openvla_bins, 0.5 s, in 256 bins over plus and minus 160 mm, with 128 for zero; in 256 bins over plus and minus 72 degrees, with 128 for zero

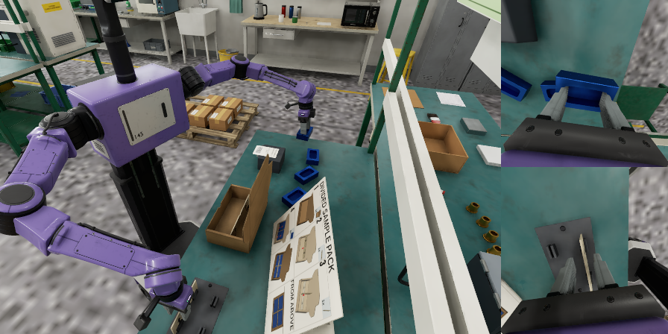R -196 393 715, 0 77 63, -95 -20 24, 35. L 281 -190 1336, 12 80 59, 42 -58 70, 59. Base. Camera 820, 0 -77 -63

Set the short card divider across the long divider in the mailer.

128 133 132 129 128 128 0 128 128 128 128 128 128 187 128 128 128
